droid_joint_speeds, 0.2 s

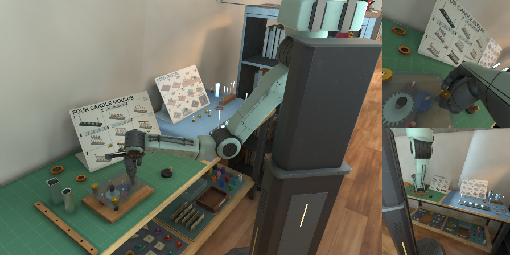R joints -96 30 74 -38 -101 81, 143 607 76, 0 0 -100, 99 11 0, 21, tips 20 36 148, 31 77 150, 7 77 150, -13 52 68. Torso joints 730. Base. Camera -835 509 821, 87 -13 -47, -14 -99 3

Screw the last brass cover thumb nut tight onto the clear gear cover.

[0.12, -0.43, 0.70, 0.30, 0.66, -1.42, 0.76, -0.002, -0.010, 0.000, 0.001, 0.008, 0.002, 0.000, 0.014, 0.001, 0.000, 0.000, 0.000, 0.000, 0.000, 0.000, 0.00]
